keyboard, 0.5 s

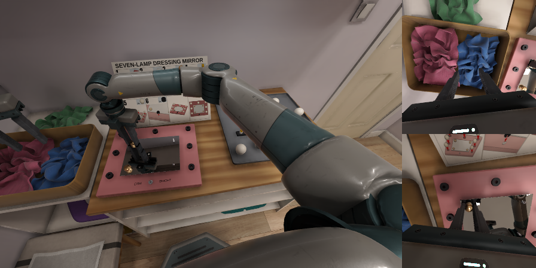R -286 513 399, 0 100 0, 99 0 -12, 24. L -568 413 314, 0 100 0, 90 0 43, 60. Base. Head -19 49. Camera 568, 0 76 65, 100 0 0

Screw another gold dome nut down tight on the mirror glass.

R> d1 e57 x24
